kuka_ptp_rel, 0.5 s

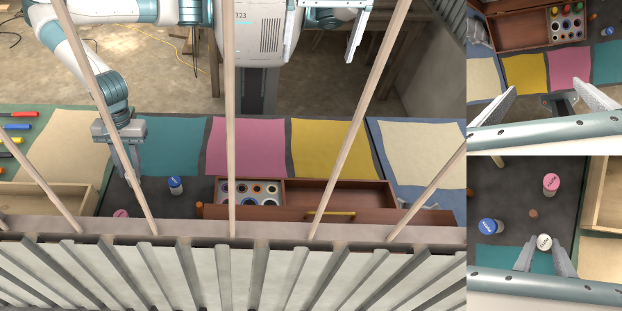R joints 120 56 -124 109 -87 69 -130, 613 -359 58, 21 0 -98, 0 -100 0, 34. L joints 141 26 -106 92 -45 97 -118, 509 118 375, 0 0 -100, 0 -100 0, 128. Torso joints 554. Base. Camera 1144 -45 784, -64 -3 -77, -3 100 -1

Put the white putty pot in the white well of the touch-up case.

R: PTP_REL {A1 4.46, A2 -4.89, A3 2.87, A4 -2.16, A5 6.27, A6 4.53, A7 1.18}
R: GRIP(31.7)
L: PTP_REL {A1 -0.03, A2 0.00, A3 -0.01, A4 -0.08, A5 -0.01, A6 0.04, A7 -0.07}
